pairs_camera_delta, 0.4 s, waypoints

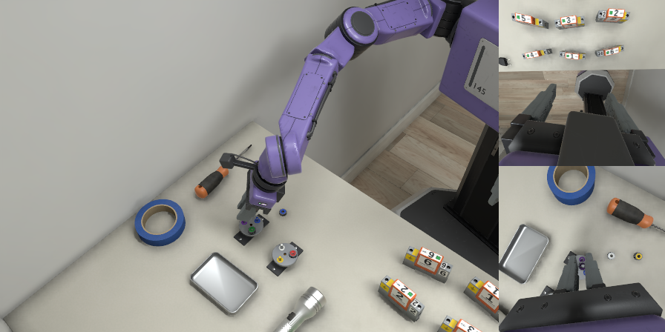R -10 98 1108, -36 57 74, 4 -78 62, 17. L 465 87 866, 6 63 77, -56 -62 55, 94. Camera 985, -6 -63 -78

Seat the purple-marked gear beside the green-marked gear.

R: position x=-9 y=+7 z=+5 rotation rx=-0.2 ry=+0.1 rz=+0.8 grip=-17 | L: position x=+0 y=-1 z=+0 rotation rx=+0.0 ry=+0.1 rz=-0.1
